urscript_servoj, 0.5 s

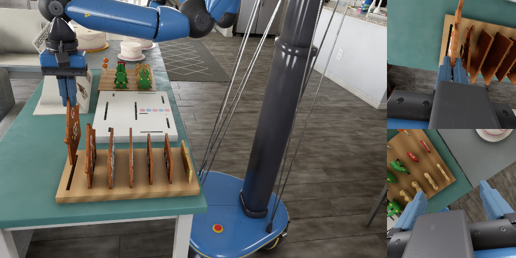R joints 35 -1 117 0 -96 -17, 414 -449 253, 28 -20 -94, -32 -94 10, 94. L joints 13 29 70 0 -99 -98, 595 335 212, 0 1 -100, -100 -9 0, 7. Torso joints 816. Base. Camera 378 1033 549, -13 -86 -50, -99 10 9
servoj([0.6086, -0.0186, 2.0445, -0.0037, -1.6805, -0.2991]) # right
rq_move(0) # right
servoj([0.2249, 0.5105, 1.2191, -0.0056, -1.7296, -1.7110]) # left
rq_move(236) # left
set_torso([0.816])
set_base([0.000, 0.000, 0.0000])

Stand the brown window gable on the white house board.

servoj([0.6088, -0.0183, 2.0437, -0.0033, -1.6802, -0.2993]) # right
servoj([-0.0043, 0.4411, 1.3434, -0.0013, -1.7769, -1.4903]) # left
rq_move(234) # left
set_base([0.000, 0.000, 0.0002])
